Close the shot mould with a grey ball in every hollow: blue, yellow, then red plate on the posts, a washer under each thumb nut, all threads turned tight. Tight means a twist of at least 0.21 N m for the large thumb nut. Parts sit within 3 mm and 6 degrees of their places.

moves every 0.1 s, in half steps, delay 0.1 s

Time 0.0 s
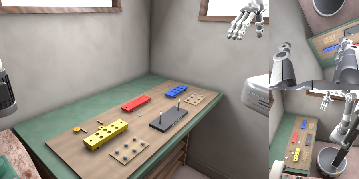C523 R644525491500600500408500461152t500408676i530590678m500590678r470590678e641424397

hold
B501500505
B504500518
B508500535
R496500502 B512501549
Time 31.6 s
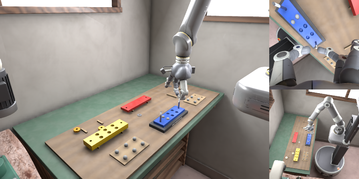C523 R557596459500600500490500600020t500477658i530622659m500520660r470620661e583438423

R561500586i500502498r500503497
R559502585
R559506585r500503497
R561510584
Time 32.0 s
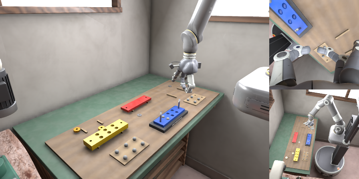C523 R570596477500600499490501600020t500477658i530624657m500520660r470621660e591441433

R561518584e538528552
R556528580
R549544569
R538554555
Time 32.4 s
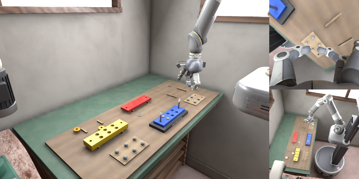C523 R584603497500600499490501600020t500477658i530624657m500520660r470622659e600450448

R523552532
R510540513
R502524504
R500512500
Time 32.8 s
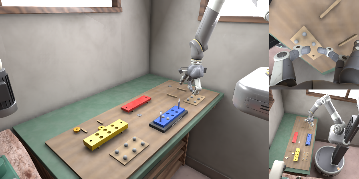C523 R587612502500600499490501600020t500477658i530624657m500520660r470622659e601456454

R500506500
hold
R498500499
hold
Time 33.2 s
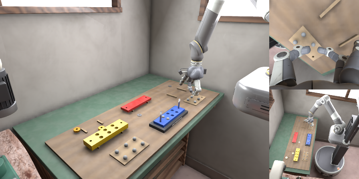C523 R587613502500600500490500600020t500477658i530624657m500520660r470622659e600458455

hold
R500500500
R500502500
R500510500
R500520500
R500528500
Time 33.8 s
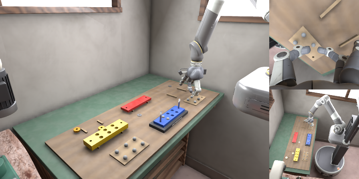C523 R587614502500600500490500600020t500477658i530624657m500520660r470622659e600459456

R500530500
R501524498
R500514500
hold
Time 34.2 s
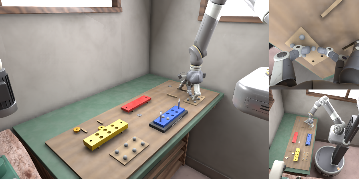C523 R587620502500600500490500600020t500477658i530624657m500520660r470622659e599463459

hold
Rt500504500m500496500r500502498
Rt500505500m500495500
hold
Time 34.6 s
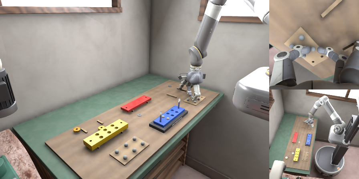C523 R587620502500600500490500600016t500478658i530624657m500518660r470622659e599463459

Rt500499500m500495500
Rt500500499m500498499
Rt500505497i500495504m500491495r500500499
Rt500510495i500493506m500486491r500496503
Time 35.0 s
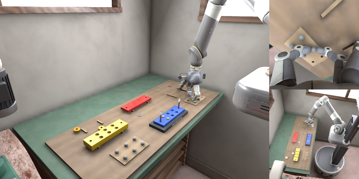C523 R587620502500600500490500600011t500480657i530624658m500515659r470620661e599463459

Rt500511495i500492506m500484491r500494505
Rt500511495i500492506m500484492r500494504
R501490498i500492506r500495503
R500476497t500511495i500492506m500483491r500496503
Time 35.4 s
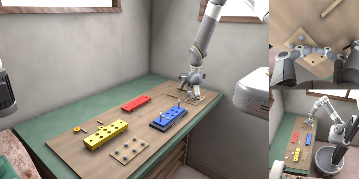C523 R587620502500600500490500600008t500482657i530617663m500514659r470612667e599463459

R495450493i500492505r500492505
R487426487i500492505
R476420472i500492505r500497502
R464426455i500492505r500497502
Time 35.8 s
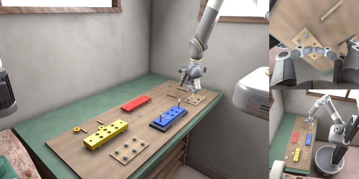C523 R585606498500600501490499600008t500482657i530606670m500514659r470605672e599452449

R450440441i500492504
R442456432i500492504r500499500
R439472426
R437484422i500496502r500499500
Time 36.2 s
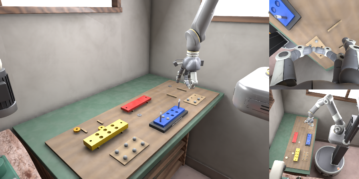C523 R572595484500600501491499600008t500482657i530597675m500514659r470603673e594442436

R437492422r500496502
R436498424
R434504423r500496502
R434508423
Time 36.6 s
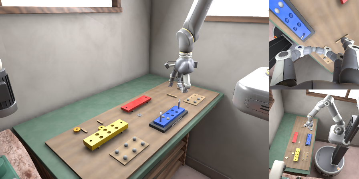C523 R558594467500600500491500600008t500482657i530595676m500514659r470599675e586439427

R437516422
R439524426r500498501
R445542431
R453556443
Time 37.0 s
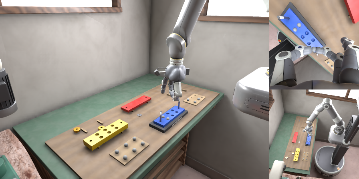C523 R546599452500600500491500600008t500482657i530595676m500514659r470598675e578440422

R471562466
R489556485
R498540496
R500524500t500508496m500487493r500499500
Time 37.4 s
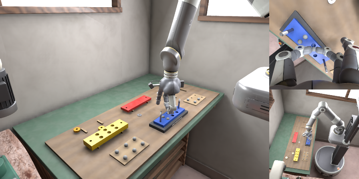C523 R541611445501600500490500600008t500482657i530595676m500514659r470597676e566448423

R500512500t500503499m500495498
R500506500t500499500m500501500r500501500
Rt500498500m500502500r500501500
Rt500497499m500502499
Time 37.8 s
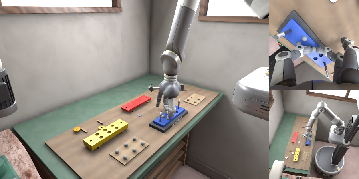C523 R541614445500600500490500600012t500481658i530595676m500516660r470597676e564451425

Rt500496499m500503499
hold
Rt500498500i500509496m500503500r500508496
Ri500519490m500502501r500515491
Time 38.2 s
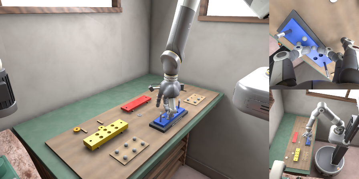C523 R541614445500600500490500600018t500477657i530595676m500518659r470597676e564451425

R500498500t500500501i500522486r500515490
R502480501i500518487r500514491
R505460504i500512491r500514489
R520442519i500508494
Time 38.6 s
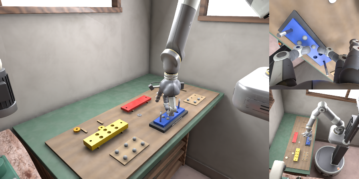C523 R541611446500600500490500600019t500477658i530618662m500520660r470615665e565450424

R542434537r500507494
R562444554
R572462564i500500499e571476524
R576480568
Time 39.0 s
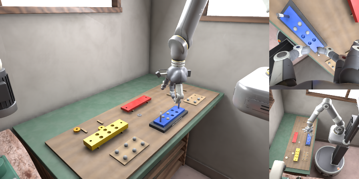C523 R551598455500600500490500600019t500477658i530624658m500520660r470624657e577440423

R578488572i500502498
R579494570i500505496
R579498570i500505496
R579504570
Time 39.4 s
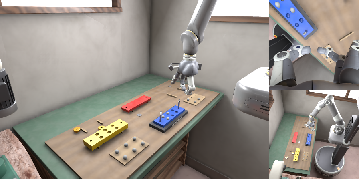C523 R571596472500600500490500600019t500477658i530624658m500520660r470624657e593439432

R578510569
R577518571
R575528567
R565544556
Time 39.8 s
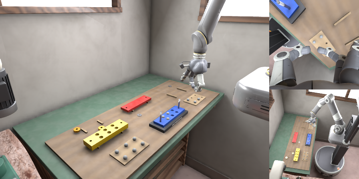C523 R586599486500600499490501600019t500477658i530624658m500520660r470624657e600443440

R551554545
R531552528
R513542513
R503526503
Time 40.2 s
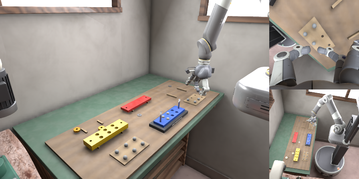C523 R595611494500600499490501600019t500477658i530623658m500520660r470624657e606453452

R500512500
R500504500
R500502500
hold
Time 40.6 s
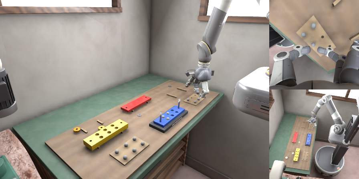C523 R596613495500600500490500600019t500477658i530623658m500520660r470624657e605454453

hold
hold
R501510498
R500522497
R500528500
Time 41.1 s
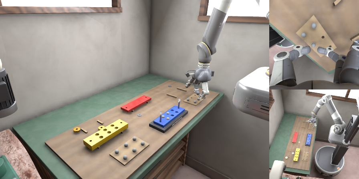C523 R596615494500600500491500600019t500477658i530623658m500520660r470624657e605456455

R500528500
R500522500
R500516500
hold
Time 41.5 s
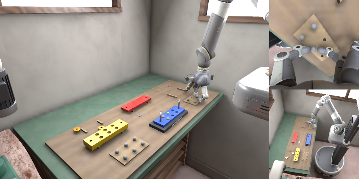C523 R596620494500600500490500600019t500477658i530623658m500520660r470624657e604459457

hold
Rt500504500m500496500
Rt500505500
Rm500496500
Rt500499501m500496501
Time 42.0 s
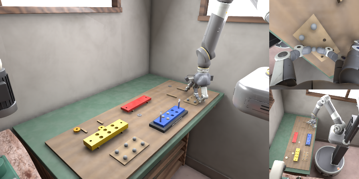C523 R596620494500600500490500600012t500481657i530623658m500517660r470624657e604460458

Rt500499500m500499500
Rt500503498i500499500m500494497r500497503
Rt500508496i500496504m500488493r500493506
Rt500511494i500492506m500484490r500493506
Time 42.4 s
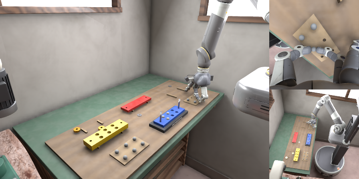C523 R596620494500600500490500600011t500480657i530621660m500515659r470623658e604460458

R500500500i500492506m500485491r500492506
R500490500t500511495i500492506m500484491r500492506
R498476499i500492505m500484492r500492506
R494448495i500492505r500492505
